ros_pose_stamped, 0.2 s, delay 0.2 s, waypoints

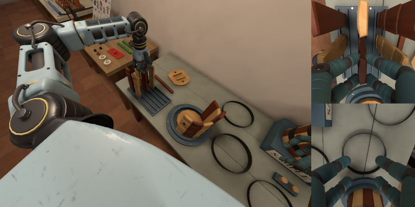R 370 -338 242, 0 0 -100, -99 13 0, 35, tips 19 -26 131, 19 26 131, -19 26 131, -19 -26 131. L 473 343 215, 0 0 -100, 96 -29 0, 4, tips 19 10 128, 19 -10 129, -19 -10 129, -19 10 129. Base. Head 32 59. Camera 111 35 627, 43 27 -86, 52 -85 0
right_pose: {position: {x: 0.3697, y: -0.3384, z: 0.2418}, orientation: {x: 0.658, y: -0.753, z: -0.002, w: 0.000}}
right_gripper: {position: 0.0352}
right_thumb: {thumb_x: 0.0186, thumb_y: -0.0256, thumb_z: 0.1311}
right_index: {index_x: 0.0186, index_y: 0.0257, index_z: 0.1311}
right_middle: {middle_x: -0.0186, middle_y: 0.0258, middle_z: 0.1311}
right_ring: {ring_x: -0.0186, ring_y: -0.0258, ring_z: 0.1312}
left_pose: {position: {x: 0.4734, y: 0.3427, z: 0.2153}, orientation: {x: 0.804, y: 0.594, z: 0.002, w: 0.001}}
left_gripper: {position: 0.0035}
left_thumb: {thumb_x: 0.0186, thumb_y: 0.0096, thumb_z: 0.1281}
left_index: {index_x: 0.0186, index_y: -0.0101, index_z: 0.1288}
left_middle: {middle_x: -0.0186, middle_y: -0.0102, middle_z: 0.1289}
left_ring: {ring_x: -0.0186, ring_y: 0.0096, ring_z: 0.1287}
base: {forward: 0.0000, left: 0.0000, turn_left: 0.000}
head: {pan: 0.551, tilt: 1.035}

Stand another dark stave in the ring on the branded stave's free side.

right_pose: {position: {x: 0.3700, y: -0.3390, z: 0.2415}, orientation: {x: 0.658, y: -0.753, z: -0.002, w: 0.000}}
right_gripper: {position: 0.0357}
right_thumb: {thumb_x: 0.0186, thumb_y: -0.0258, thumb_z: 0.1311}
right_index: {index_x: 0.0186, index_y: 0.0261, index_z: 0.1312}
right_middle: {middle_x: -0.0186, middle_y: 0.0261, middle_z: 0.1312}
right_ring: {ring_x: -0.0186, ring_y: -0.0262, ring_z: 0.1312}
left_pose: {position: {x: 0.4524, y: 0.2900, z: 0.2681}, orientation: {x: 0.833, y: 0.553, z: 0.002, w: -0.001}}
left_gripper: {position: 0.0000}
left_thumb: {thumb_x: 0.0186, thumb_y: -0.0177, thumb_z: 0.1087}
left_index: {index_x: 0.0186, index_y: 0.0305, index_z: 0.0918}
left_middle: {middle_x: -0.0186, middle_y: 0.0316, middle_z: 0.0920}
left_ring: {ring_x: -0.0186, ring_y: -0.0314, ring_z: 0.0917}
base: {forward: 0.0000, left: 0.0001, turn_left: 0.000}
